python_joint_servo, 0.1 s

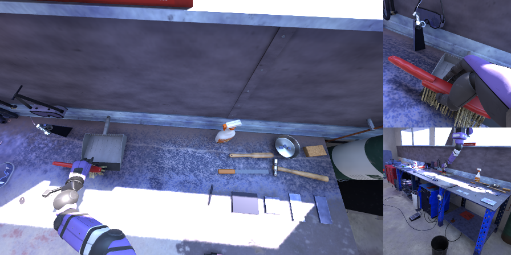R joints -82 34 42 46 -28 44, 269 621 945, 13 43 -89, 98 6 18, 30, tips 18 20 122, 20 65 123, 3 63 122, -12 61 119, -28 93 103. Torso joints 455. Base. Head 5 69. Camera 256 4 1712, 36 3 -93, 8 -100 0
arm.servo_j([-1.424, 0.595, 0.731, 0.799, -0.491, 0.774])
arm.gripper.move(0.030)
arm.move_thumb(0.018, 0.020, 0.122)
arm.move_index(0.020, 0.065, 0.123)
arm.move_middle(0.003, 0.063, 0.122)
arm.move_ring(-0.012, 0.061, 0.119)
arm.move_little(-0.028, 0.093, 0.103)
torso.move(0.455)
base.move(0.000, 0.000, 0.000)
head.move(0.080, 1.200)

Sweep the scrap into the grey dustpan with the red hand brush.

arm.servo_j([-1.362, 0.598, 0.771, 0.722, -0.579, 0.774])
arm.gripper.move(0.015)
arm.move_thumb(0.018, 0.062, 0.103)
arm.move_index(0.020, 0.041, 0.115)
arm.move_middle(0.004, 0.052, 0.118)
arm.move_ring(-0.012, 0.058, 0.118)
